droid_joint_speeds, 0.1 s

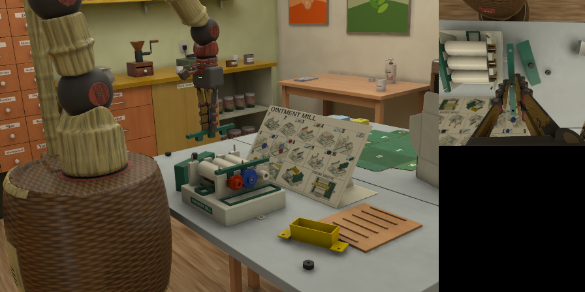R joints -16 -11 38 113 1 40 7, 413 115 911, 1 2 -100, -15 99 1, 13. Torso joints 147. Base. Camera -219 -1152 1254, 44 85 -28, 88 -47 -6

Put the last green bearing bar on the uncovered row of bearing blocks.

[0.40, -0.19, 0.08, 0.28, 0.04, -0.17, -0.28, 1.00, 0.000, 0.000, 0.000, 0.00]
